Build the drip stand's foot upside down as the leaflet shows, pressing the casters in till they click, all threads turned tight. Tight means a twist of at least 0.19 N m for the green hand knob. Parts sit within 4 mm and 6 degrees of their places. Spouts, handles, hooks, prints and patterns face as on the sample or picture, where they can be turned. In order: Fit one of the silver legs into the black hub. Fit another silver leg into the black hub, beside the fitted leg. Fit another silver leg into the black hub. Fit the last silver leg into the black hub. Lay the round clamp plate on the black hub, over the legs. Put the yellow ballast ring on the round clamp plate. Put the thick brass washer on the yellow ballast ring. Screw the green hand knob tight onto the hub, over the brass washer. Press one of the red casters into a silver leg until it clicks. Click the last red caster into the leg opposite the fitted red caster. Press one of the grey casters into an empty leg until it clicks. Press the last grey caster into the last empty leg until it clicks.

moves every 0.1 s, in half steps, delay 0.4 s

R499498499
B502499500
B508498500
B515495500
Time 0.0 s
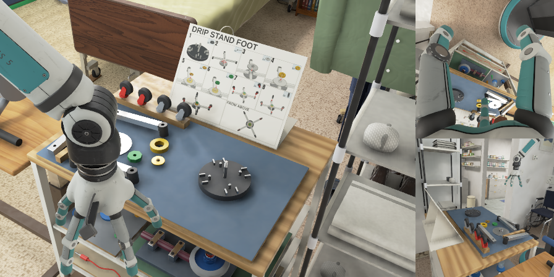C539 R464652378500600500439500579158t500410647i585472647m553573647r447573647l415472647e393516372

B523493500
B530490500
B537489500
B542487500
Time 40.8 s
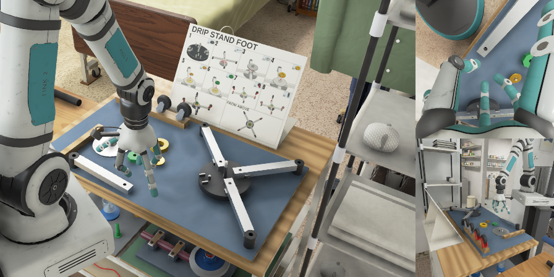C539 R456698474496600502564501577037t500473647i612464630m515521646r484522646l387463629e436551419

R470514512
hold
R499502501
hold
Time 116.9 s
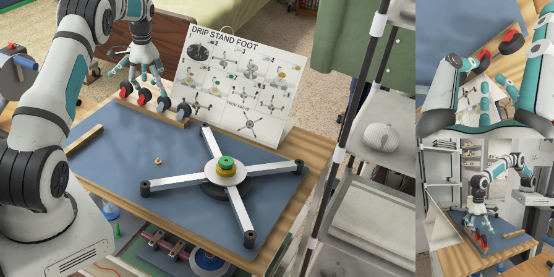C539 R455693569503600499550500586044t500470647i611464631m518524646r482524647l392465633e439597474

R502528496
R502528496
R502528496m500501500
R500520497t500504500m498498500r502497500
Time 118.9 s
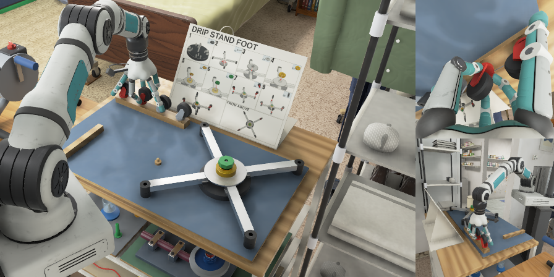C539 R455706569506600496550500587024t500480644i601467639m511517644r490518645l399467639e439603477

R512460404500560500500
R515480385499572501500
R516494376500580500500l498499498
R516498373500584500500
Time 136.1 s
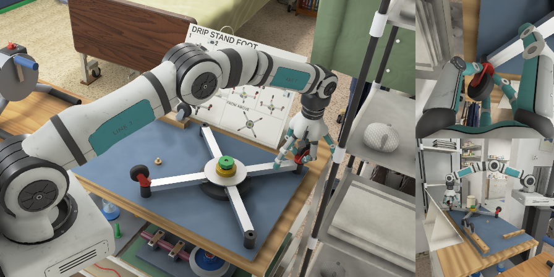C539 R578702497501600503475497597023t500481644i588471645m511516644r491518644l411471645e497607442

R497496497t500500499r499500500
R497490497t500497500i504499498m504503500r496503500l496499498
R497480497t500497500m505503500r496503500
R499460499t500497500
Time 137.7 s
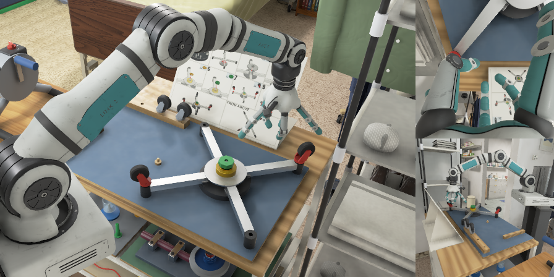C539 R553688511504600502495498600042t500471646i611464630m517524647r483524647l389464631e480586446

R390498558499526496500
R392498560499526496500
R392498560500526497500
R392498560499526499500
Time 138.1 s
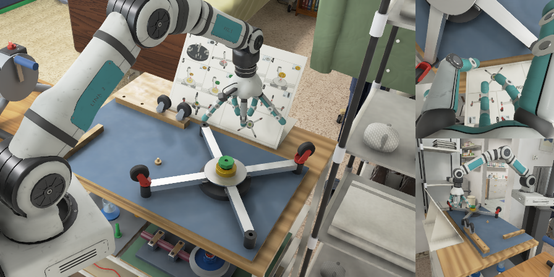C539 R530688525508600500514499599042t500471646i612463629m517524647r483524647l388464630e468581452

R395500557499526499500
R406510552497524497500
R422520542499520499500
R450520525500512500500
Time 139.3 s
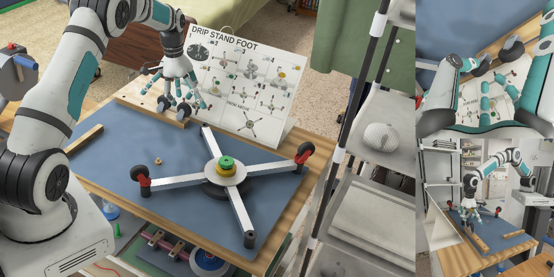C539 R486693550512599493549501587042t500471646i613463629m517524647r483524647l387464629e450587466

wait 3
R503504500501500499500
R506512500503500500500
R506528497
R506540495
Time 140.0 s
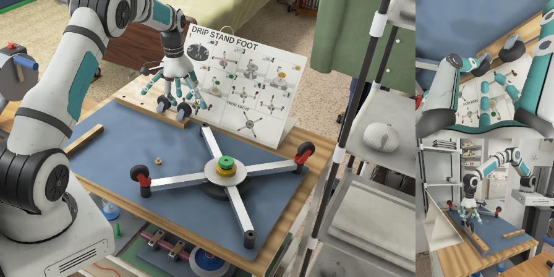C539 R486693550512599493549500587042t500471646i613463629m517524647r483524647l387464629e450587466

R504548493
R504544493t500501500m499498500r501498500
R504532493t500505500m497496500r503495500
R503518494t500508500m495493500r505493500
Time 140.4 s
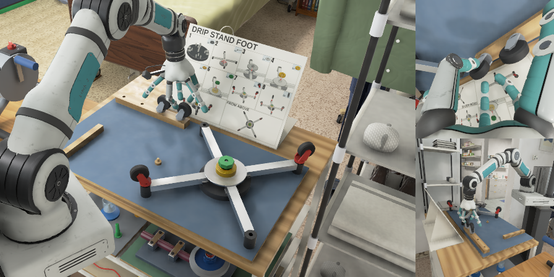C539 R488699550512599494549500587042t500471646i613463629m517524647r483524647l387464629e451590467

Rt500510500m494491500r506491500
Rt500505499i500500501m498497499r502497499l501500500
R499498499t500514491i498501502m492489492r508489492l504501503
Rt500528479i495502504m485479482r515479482l506502505
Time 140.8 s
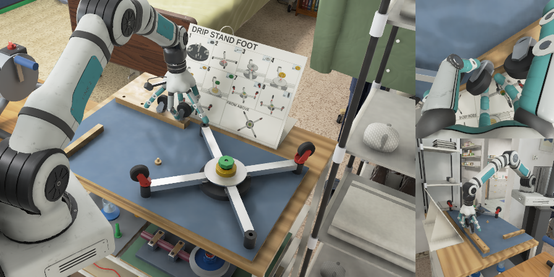C539 R489706549512599494549500587034t500475646i613463629m515521647r485520647l387464629e453593469

Rt500534472i494502505m481473476r519473476l506502505
Rt500533474i494502505m483475479r517474478l506502505
Rt500533474i494502505m483474479r516473479l506502505
Rt500532475i494502505l506502504
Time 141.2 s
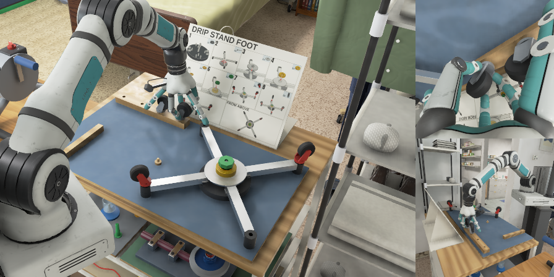C539 R489707549512599494549500587025t500479645i611464631m512517645r489517645l390464631e453594469

Ri494502504l506502504
Ri494502504m484473479l506502504
Ri494502504l507502504
R501494499i493502504r515472479l507502504
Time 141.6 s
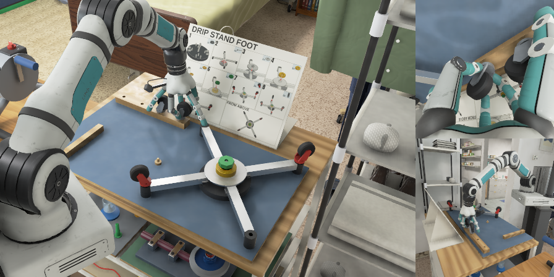C539 R489707549512599494549500587024t500480644i604466636m511517645r490517645l397467637e453594469

Ri493502504l507502504
Ri493502504l505502503
R499496499
hold
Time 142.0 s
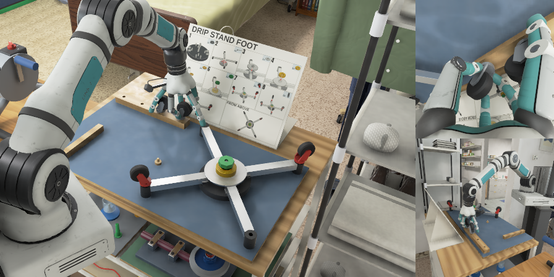C539 R489707549512599493549500587024t500480644i596469642m511517645r490517645l406469642e453594469

R499492499
R500484497i499501500m485473479r514471478l502500501
R500466497501498499500
R503444497501492499500
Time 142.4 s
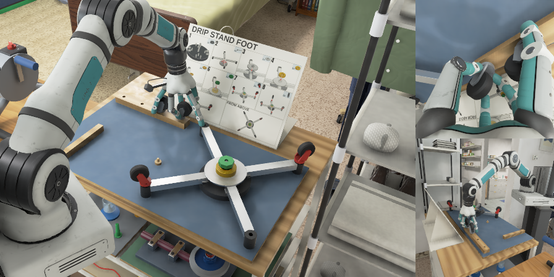C539 R489706549512599494549500587024t500480644i590470645m511517645r490517645l409471644e453594469

R507436493500476500500
R512446486500454500500
R518462484500434500500
R522480480501418501500
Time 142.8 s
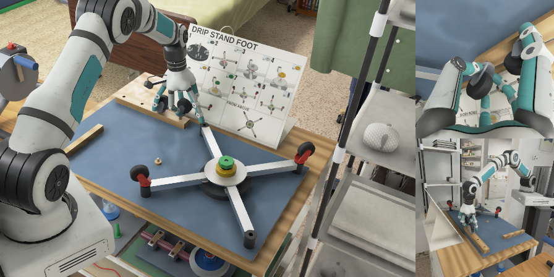C539 R489700550513599495547499588024t500480644i589471645m511517645r489517645l411471645e452590467

R525494480501410501500
R525498480500408500500
R525498480500410500500m486472479r513471478
R525496480501414501500
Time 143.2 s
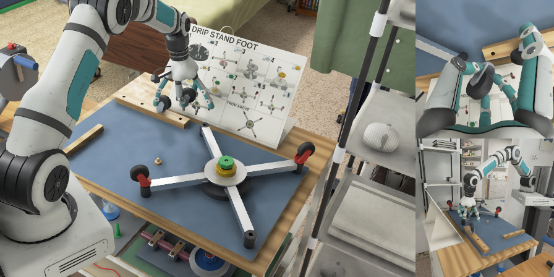C539 R493692546513599502495499600024t500480644i589471645m511517645r489517645l411471645e452582462

R525496480501414501500
R523498481501414501500
R525498482500414500500
R523498481500414500500
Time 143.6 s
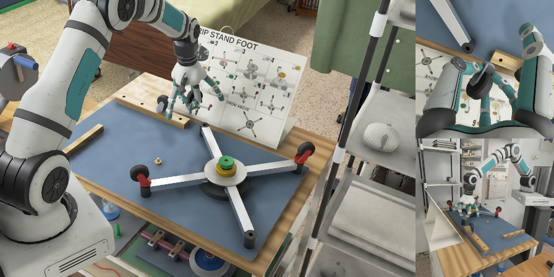C539 R498692543509599509441498581024t500480644i589471645m511517645r489517645l411471645e455579457

R522496482501416501500
R523500484501420501500
R520504484500428500500
R513510488500448500500t500533475m487472480r512470479
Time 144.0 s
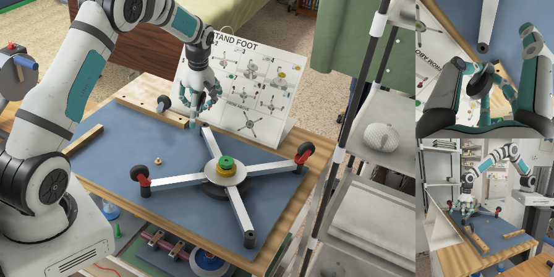C539 R503692540500599513403497523024t500480644i589471645m511517645r489517645l411471645e460578455

R507512493500472500500
R503508497500488500500
hold
hold
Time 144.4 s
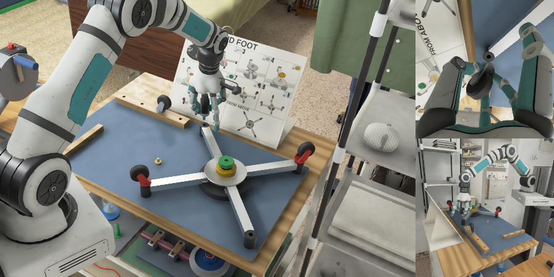C539 R507694537494599512402496481024t500480644i589471645m511517645r489517645l411471645e464581454

R499498496
hold
R499500496501498499500
R496502493502494496500m488471480r512470478
R496504493502494496500
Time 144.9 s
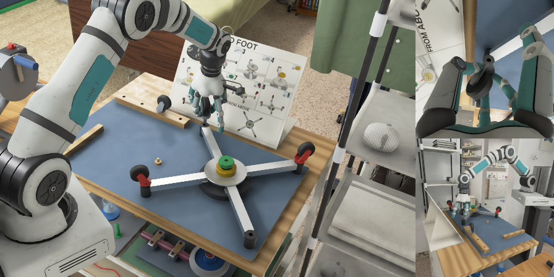C539 R507695537493599511403496475024t500480644i589471645m511517645r489517645l411471645e464582455

R499506496
R500508497
R500508497
R499504499
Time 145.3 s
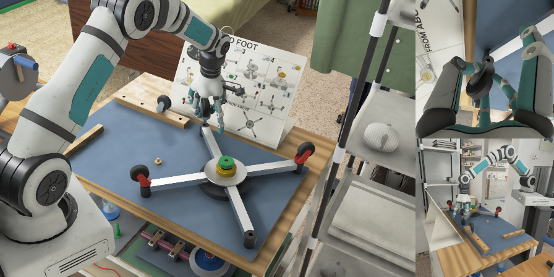C539 R507696537495599512404498473024t500480645i589471645m511517645r489517645l411471645e464581455

R499504499
R500508497
R502510496500502500500m489471480r511470479
R503508497
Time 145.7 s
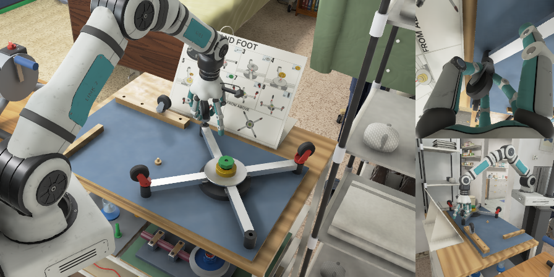C539 R507698537495599512404499472024t500480645i589471645m511517645r489517645l411471645e464582455

R503508497
R500508497
R500508497
R500510497
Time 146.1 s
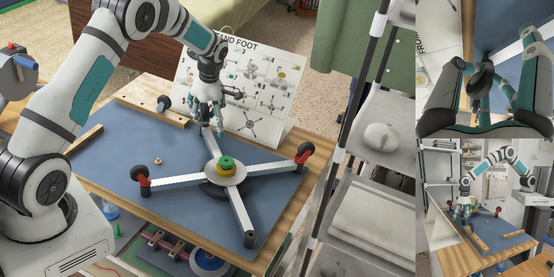C539 R507700537495599512404498473024t500480645i589471645m511517645r489517645l411471645e465583456

R500512497
R499516496m490471481
R499520496
R499526496
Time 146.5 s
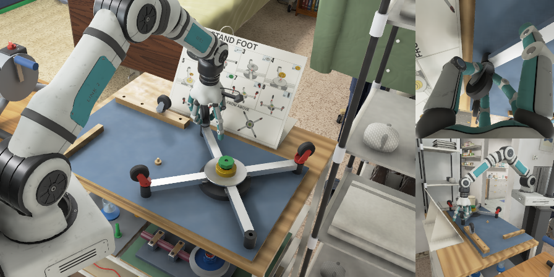C539 R507702537495599512404499473024t500480645i589471645m511517645r489517645l411471645e465584457

R499528496m483474479r518474478
R499534496
R499538496
R501500499500500500500
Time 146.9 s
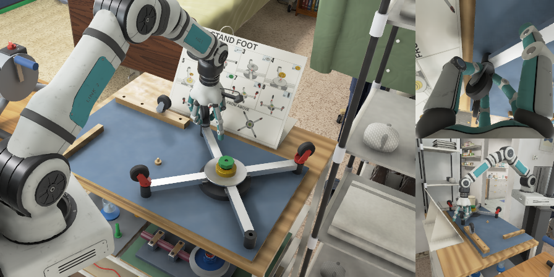C539 R507702537495599512404499473024t500480645i589471645m511517645r488517645l411471645e465584457

hold
R500502497
hold
hold
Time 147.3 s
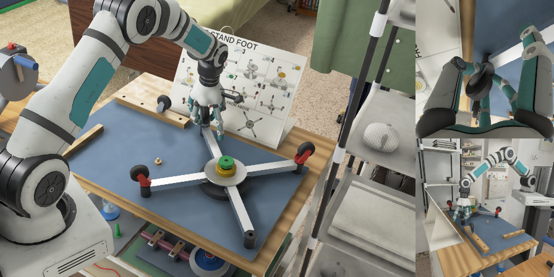C539 R507702537496599512404499473024t500480644i589471645m510517644r489517645l411471645e465585457

hold
R499500496t500527481m486478484r514478484
Rt500511494m494491495r506491495
Rt500499500m500500501r501500500
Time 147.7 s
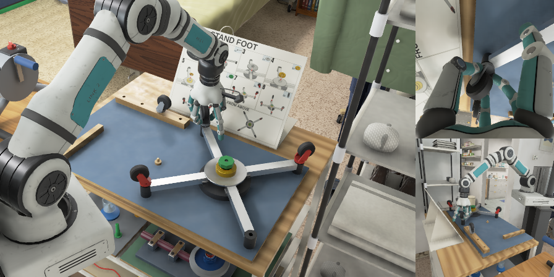C539 R507702537495599512404499473024t500480644i589471645m510518645r490517645l411471645e465584457

R499498496m501500500r500501500
Rm501501500
R499496496t500500499r499500499
R499490496t500498499m502502499r498501499
R499482496t500497499m503503499r497502499
R499460499500502500500m502502500r498502500
R497438500500504500500t500499500
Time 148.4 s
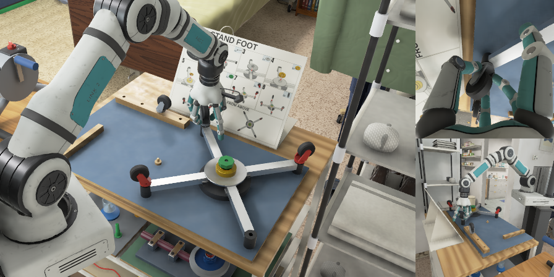C539 R507702537496599512404499473029t500477645i589471645m511520645r489519645l411471645e465584456

R491420503500516500500t500498501i511496494m502501501r498502501l488496494
R483414508499532501500t500497502i513495492m503501501r497502501l484495491
R470420514497554500500t500497502i516494490m503502501r497502501l483495488
R461432520494572500500i514495490r498502501l489497491
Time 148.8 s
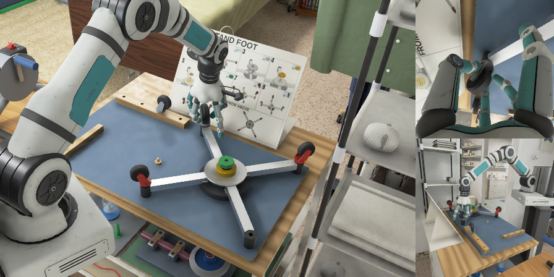C539 R507695537496599512403499475034t500475644i589471645m513522645r487521645l411471645e463580454

R457456524496580501500t500498501i511497492l491497492
R457478527496584501500i507498494r499501501l493498494
R454492527494586503500m501500501
R454496527496588504500
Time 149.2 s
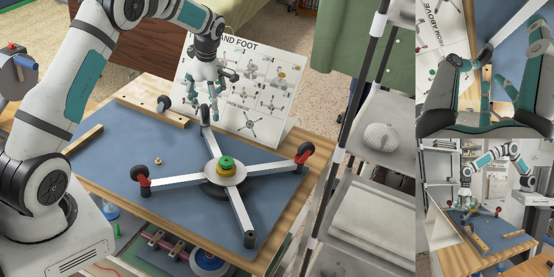C539 R501678540500599511401499511040t500472646i605465635m516523646r484523646l395466635e457574451

R454498527497590503500
R454500524497590503500
R452510525498590504500
R454520527500590506500
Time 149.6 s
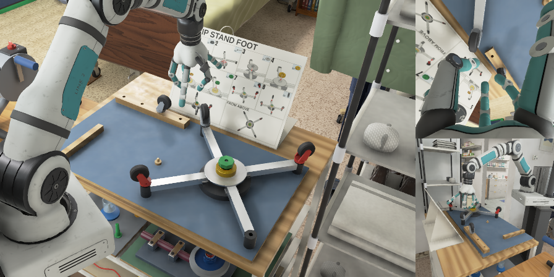C539 R493676546504600506421499561043t500471647i612464630m517524646r483524647l388464630e452575455

R454540527500588506500
R455554525500586506500
R460558521500578506500
R465550519501566504500
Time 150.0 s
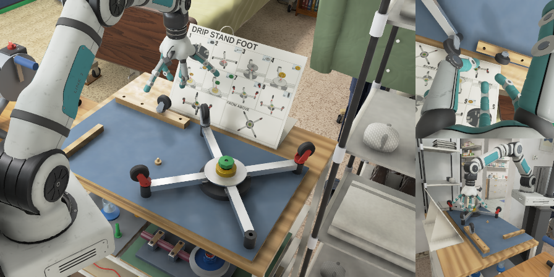C539 R483677552504600502476499597043t500471647i612463629m517524647r483524647l388464630e449580460

R477534510503544503500
R488516505501524501500
R496504498
hold
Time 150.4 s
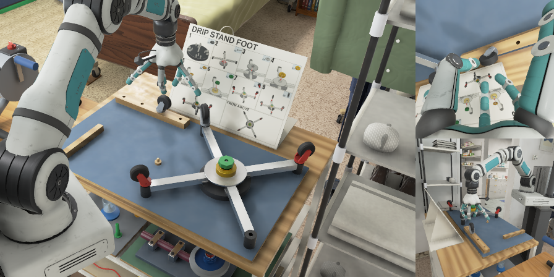C539 R473690558500600499540500592043t500471647i612463629m517524647r483524647l388464630e447587467

R500498497
hold
hold
hold
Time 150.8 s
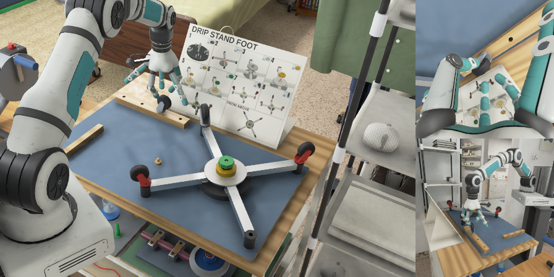C539 R471692559500600500550500587043t500471647i612463629m517524647r483524647l388464630e447589468

R499498496
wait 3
R500504497
R501512499503498500500
R501528499
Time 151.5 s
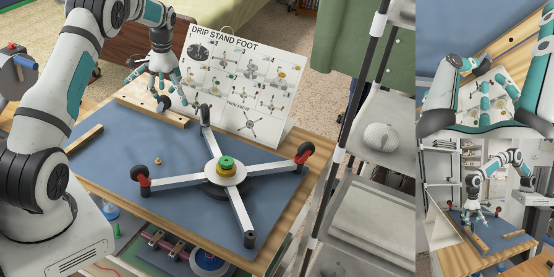C539 R471692559500600500549500587043t500471647i612463629m517524647r483524647l388464630e447589468

R500540497
R499548499
R499546499t500502500m499498500r501498500
R500532497t500505500m497495500r503495500
R500518497500500500500t500508500m495493500r505493500
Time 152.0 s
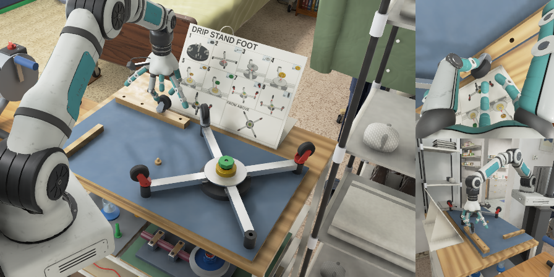C539 R472698559500600501548500587043t500471647i612463629m517524647r483524647l388464630e448591469

R500506497t500510500m493491500r506491500
Rt500505498m497497498r502497498
Rt500515491i497501503m491489492r508489492l503501503
Rt500528479i495502505m485478482r515479482l505501504
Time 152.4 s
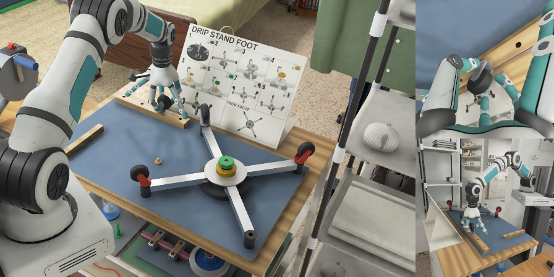C539 R472706559500600501548500587034t500475647i612463629m515520647r485520647l388464630e448595471

R500490497t500535472i494502505m481472476r519473477l506502505
R500478497t500533474i494502505l506502505
R502454493i494502505m483472478r517473479l506502505
R506432483500502500500i494502505m484472478r516473479l506502504
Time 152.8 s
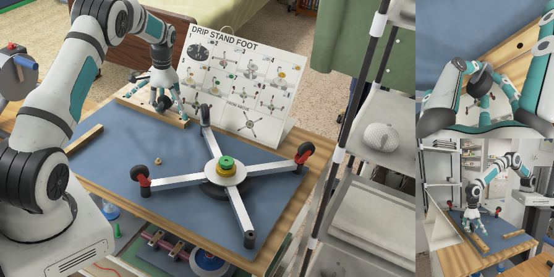C539 R472707559499600500548500587026t500479646i611464630m512518646r488517646l389464631e448595471

R518426458500506500500i494502504l506502504
R532434432500512500500i494502504l506502504
R547454407500516500500i495501503l507502504
R553476390500518500500i494502503l507502504
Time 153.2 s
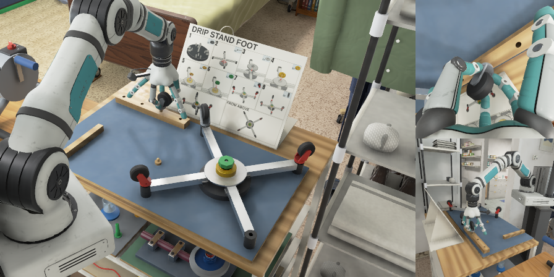C539 R472698558500600501549500587024t500480644i604466637m511518645r490517645l397467637e448590469

R557492382500520500500i495502503r515473479l507502504
R558496380499520499500i495502503m485471477l506502503
R558498380497520500500i495502502
R557498382499520501500
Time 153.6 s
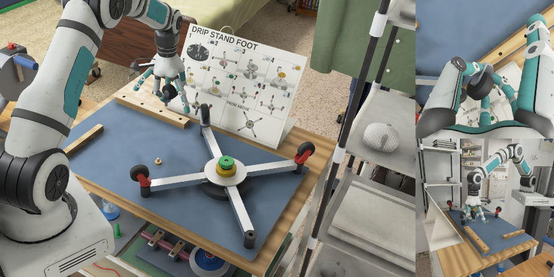C539 R480689543500600501556499583024t500480644i598468641m511518645r490517645l403469641e450575456

R559498382500522500500
R559498382499522499500
R557498382499520499500
R557498382497520500500i499500501m486471477r514472479
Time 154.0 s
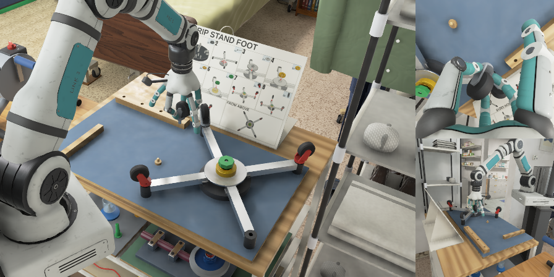C539 R492689518500600501568500573024t500480644i591471644m511517645r489517645l410471644e454565442

R558498380497520500500
R558500380500520500500
R557498382500520500500
R558498383499520499500
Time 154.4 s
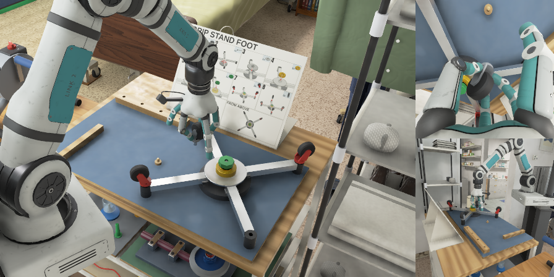C539 R504689493500600501579499562024t500480644i590471645m511517645r489517645l410471645e456560430

R559498382499520499500
R559500382499520499500
R559500382499520499500m487470478r513472480
R556504385499520499500
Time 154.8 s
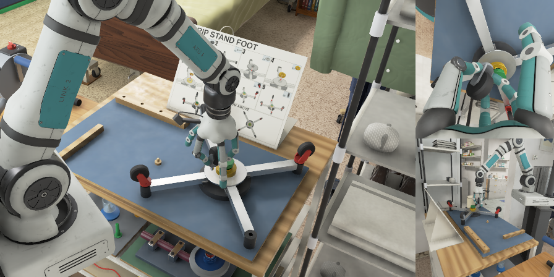C539 R517689468500600501587500549024t500480644i589471645m511517645r489517645l410471645e459557419

R550516396497518500500
R544528412497516500500
R530528442499510499500
R515518469499506499500
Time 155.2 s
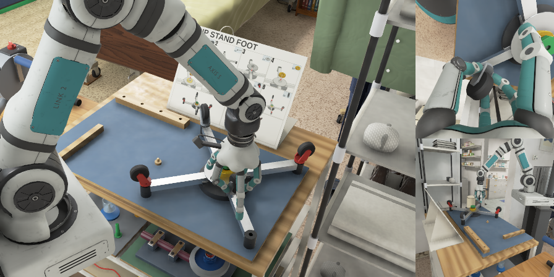C539 R531690440500600501594499534024t500480645i589471646m511517645r489517645l410471645e463556410

R503506489
R500500497
hold
Rm487470478r512472480
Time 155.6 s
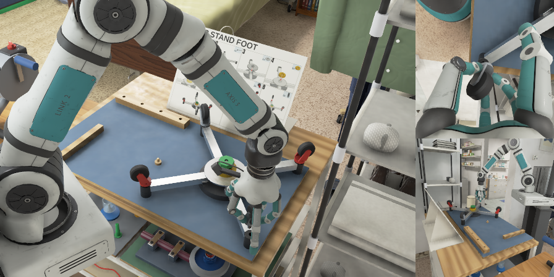C539 R537695427500600501596500526024t500480645i589471646m511517645r489517645l410471645e470559407

hold
hold
R499498501
hold
hold
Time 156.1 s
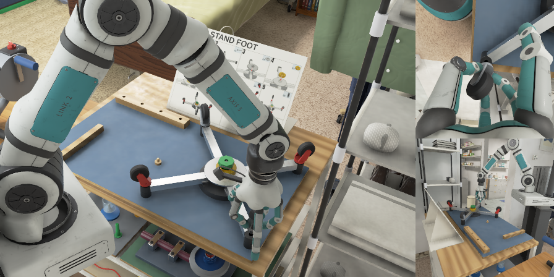C539 R538696426500600500597500526024t500480645i589471646m511517645r489517645l410471645e470559407

Rm488470478r511472481
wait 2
R499500499
R499502499503500500500
R499504499
R499508499
R499510499
